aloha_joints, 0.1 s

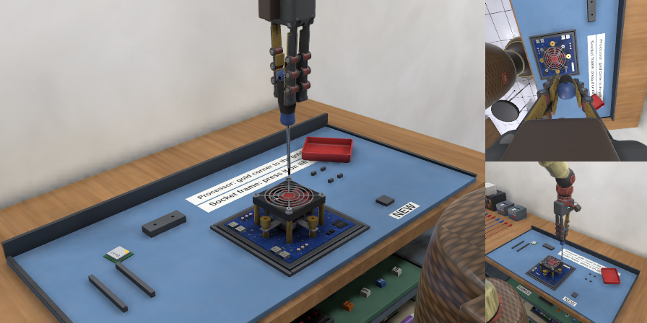R joints -11 1 29 100 0 49 -85, 521 101 263, 0 0 -100, 99 12 0, 31. Torso joints 253. Camera -304 622 596, 80 -41 -43, -48 -88 -4
[-0.201, 0.020, 0.514, 1.743, 0.000, 0.858, -1.492, 0.23, 0.253]

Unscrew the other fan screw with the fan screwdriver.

[-0.200, 0.027, 0.518, 1.742, -0.002, 0.850, -1.311, 0.16, 0.253]
